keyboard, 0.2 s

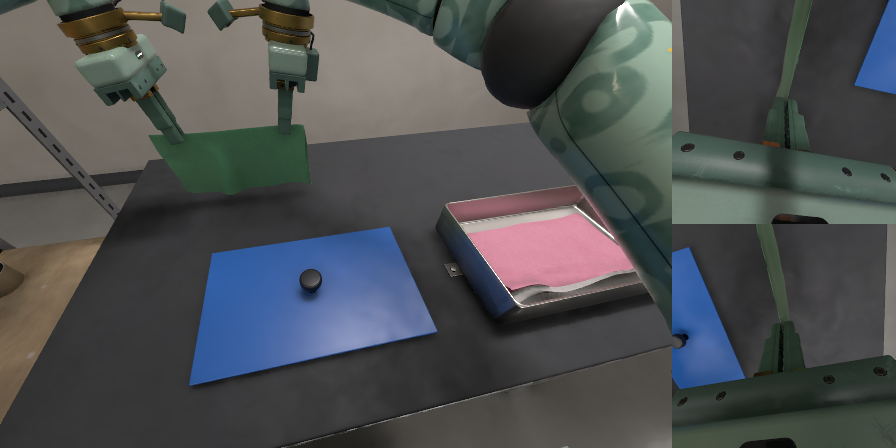R -88 195 408, -17 98 -3, -18 0 98, 2. L -262 196 376, 16 99 3, 18 0 -98, 2. Base. Camera 344, 0 74 68, 100 0 0

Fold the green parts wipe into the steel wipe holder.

R> x2 L> x2 B -3 -37 0.0
